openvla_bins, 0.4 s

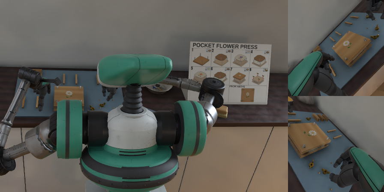R -170 0 1840, -30 78 56, -55 -61 57, 8, tips 15 30 124, 15 62 125, 6 44 75, -10 40 66, -22 39 60. L -420 15 1715, -9 79 61, -10 60 -79, 73, tips 16 13 123, 16 -106 124, 6 -44 78, -11 -41 74, -21 -39 69. Base. Camera 1184, 12 -79 -60

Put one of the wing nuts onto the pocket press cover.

127 133 132 129 128 126 23 128 128 128 128 128 128 128 128 128 128 128 128 128 128 128 128 128 128 128 128 128 192 127 128 128 128 128 128 128 128 126 128 128 127 129 128 128 128 128 128
